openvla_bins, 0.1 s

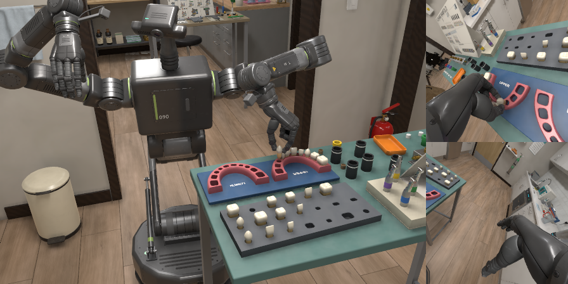R -361 -153 1019, 4 88 47, 15 46 -87, 96, tips 15 -12 123, 21 106 124, 4 106 125, -13 107 122, -28 104 102. L 198 18 1096, -4 87 49, -94 -21 29, 6, tips 15 -30 124, 16 -58 125, 6 -45 63, -10 -43 56, -22 -41 51. Base. Camera 617, -4 -88 -47

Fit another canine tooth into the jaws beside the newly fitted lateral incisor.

128 128 128 128 128 128 255 128 128 128 128 128 128 128 128 128 128 128 128 128 128 128 129 132 130 128 128 128 0 128 128 128 128 128 128 128 128 128 128 128 128 128 128 128 128 128 128
